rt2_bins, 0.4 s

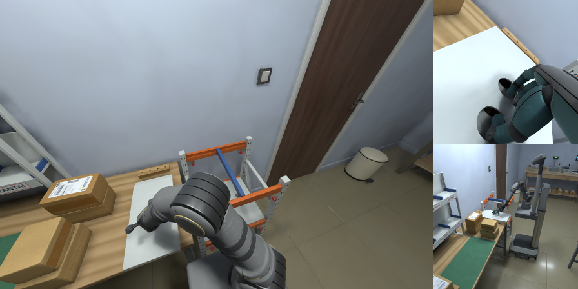R 416 295 53, 9 10 -99, 100 -2 8, 21, tips 13 16 90, 14 63 91, 5 37 62. Base. Camera 20 132 711, 73 -26 -63, -33 -94 0

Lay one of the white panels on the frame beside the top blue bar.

0 128 128 122 128 128 128 185 128 128 128 128 128 128 128 128 128 128 128 128
